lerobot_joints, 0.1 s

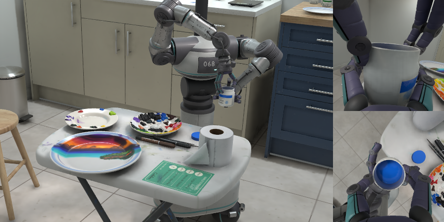R joints 146 9 42 100 -53 -48 142, 380 -49 149, 39 4 -92, 16 -99 3, 41, tips 0 -26 96, 8 26 97, -8 27 97. L joints 103 1 47 107 -20 90 46, 406 -61 126, 87 -41 26, -43 -90 0, 74, tips 0 43 96, 8 -42 97, -8 -42 96. Torso joints 78. Camera 1706 -710 656, -88 29 -38, 30 95 3
{"right_j1.pos": 146.4, "right_j2.pos": 8.9, "right_j3.pos": 42.1, "right_j4.pos": 99.6, "right_j5.pos": -53.3, "right_j6.pos": -47.8, "right_j7.pos": 142.4, "right_grip.pos": 49, "right_thumb_x.pos": 0.0, "right_thumb_y.pos": -25.7, "right_thumb_z.pos": 95.9, "right_index_x.pos": 7.6, "right_index_y.pos": 26.2, "right_index_z.pos": 96.7, "right_middle_x.pos": -7.6, "right_middle_y.pos": 26.9, "right_middle_z.pos": 96.7, "left_j1.pos": 102.8, "left_j2.pos": 1.4, "left_j3.pos": 47.0, "left_j4.pos": 107.0, "left_j5.pos": -19.9, "left_j6.pos": 89.7, "left_j7.pos": 46.3, "left_grip.pos": 89, "left_thumb_x.pos": 0.0, "left_thumb_y.pos": 43.1, "left_thumb_z.pos": 95.7, "left_index_x.pos": 7.6, "left_index_y.pos": -41.8, "left_index_z.pos": 96.6, "left_middle_x.pos": -7.6, "left_middle_y.pos": -42.4, "left_middle_z.pos": 96.2, "t1.pos": 77.7}

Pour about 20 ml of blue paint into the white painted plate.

{"right_j1.pos": 146.1, "right_j2.pos": 9.0, "right_j3.pos": 42.0, "right_j4.pos": 99.0, "right_j5.pos": -53.2, "right_j6.pos": -48.1, "right_j7.pos": 141.9, "right_grip.pos": 31, "right_thumb_x.pos": 0.0, "right_thumb_y.pos": 2.0, "right_thumb_z.pos": 85.7, "right_index_x.pos": 7.6, "right_index_y.pos": 4.3, "right_index_z.pos": 91.3, "right_middle_x.pos": -7.6, "right_middle_y.pos": 3.1, "right_middle_z.pos": 90.3, "left_j1.pos": 103.0, "left_j2.pos": 1.7, "left_j3.pos": 47.0, "left_j4.pos": 108.0, "left_j5.pos": -19.9, "left_j6.pos": 90.3, "left_j7.pos": 46.1, "left_grip.pos": 89, "left_thumb_x.pos": 0.0, "left_thumb_y.pos": 43.1, "left_thumb_z.pos": 95.7, "left_index_x.pos": 7.6, "left_index_y.pos": -41.7, "left_index_z.pos": 96.7, "left_middle_x.pos": -7.6, "left_middle_y.pos": -42.3, "left_middle_z.pos": 96.3, "t1.pos": 77.7}
